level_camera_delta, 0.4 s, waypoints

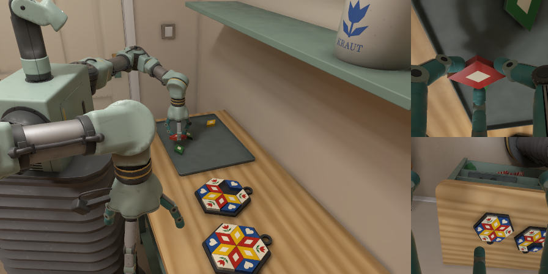R -106 464 404, 0 100 0, 2 0 100, 142, tips 0 -82 147, 71 41 147, -71 41 147. L -92 687 1166, 0 100 0, 79 0 62, 42, tips 0 28 146, 25 -14 146, -25 -15 147. Base. Camera 749, 2 51 86, 100 -4 0

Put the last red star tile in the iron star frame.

R500500500500500500500 L566495404500494500485t500497499i495501498m506505498 B500500499
